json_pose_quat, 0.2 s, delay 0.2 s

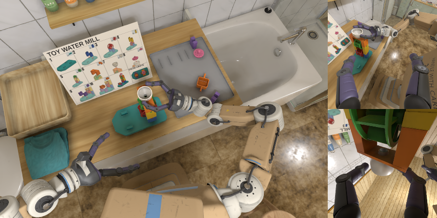R 466 -140 1114, 47 83 29, -87 50 -1, 65, tips 0 -41 146, 0 40 146. L 275 14 1214, 25 -82 -52, -89 -40 21, 126, tips 0 75 146, 0 -74 147. Base. Camera 141 -80 1880, 30 -12 -95, -37 -93 0
{"right": {"position": [0.466, -0.140, 1.114], "rotation": [0.696, -0.300, 0.513, 0.402], "gripper": 0.065, "thumb": [0.000, -0.041, 0.146], "index": [0.000, 0.040, 0.146]}, "left": {"position": [0.275, 0.014, 1.214], "rotation": [0.339, 0.758, -0.430, 0.355], "gripper": 0.126, "thumb": [0.000, 0.075, 0.146], "index": [0.000, -0.074, 0.147]}, "base": [0.000, 0.000, 0.000]}

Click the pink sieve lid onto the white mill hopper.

{"right": {"position": [0.466, -0.157, 1.168], "rotation": [0.711, -0.317, 0.515, 0.357], "gripper": 0.041, "thumb": [0.000, -0.029, 0.146], "index": [0.000, 0.028, 0.146]}, "left": {"position": [0.275, 0.014, 1.215]}}
